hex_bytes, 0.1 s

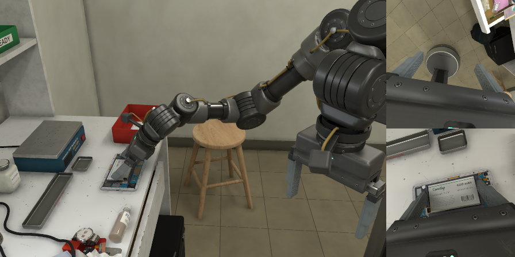R -226 630 911, -66 75 5, 7 0 100, 106. L 202 382 430, 0 100 0, -65 0 76, 110. Camera 656, 0 49 87, 100 1 0

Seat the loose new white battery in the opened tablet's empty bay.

7F480580980080080012B800800800800800800000
